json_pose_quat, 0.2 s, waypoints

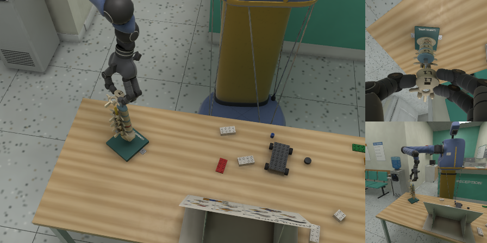R 534 -544 315, 26 -20 -94, 62 78 1, 31, tips 0 -28 158, 15 27 161, -15 24 160. Base. Camera 1376 -250 1415, -56 -4 -83, -6 100 -1
{"arm": {"position": [0.534, -0.544, 0.315], "rotation": [0.161, 0.327, 0.930, -0.052], "gripper": 0.031, "thumb": [0.000, -0.028, 0.158], "index": [0.015, 0.027, 0.161], "middle": [-0.015, 0.024, 0.160]}, "base": [0.000, 0.000, 0.000]}

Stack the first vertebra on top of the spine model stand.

{"arm": {"position": [0.533, -0.548, 0.312], "rotation": [0.161, 0.328, 0.929, -0.055], "gripper": 0.016, "thumb": [0.000, -0.024, 0.157], "index": [0.015, 0.021, 0.159], "middle": [-0.015, 0.021, 0.159]}, "base": [0.000, 0.000, -0.001]}
